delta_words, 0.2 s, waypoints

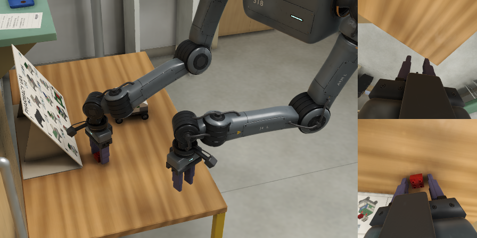R -232 1164 1276, 0 100 0, 60 0 -80, 52. L 45 1059 1049, 0 100 0, 73 0 68, 33. Base. Camera 1183, 2 62 79, 100 -3 0

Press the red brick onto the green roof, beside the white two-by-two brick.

R left 1 close 35 L right 0 B500500500
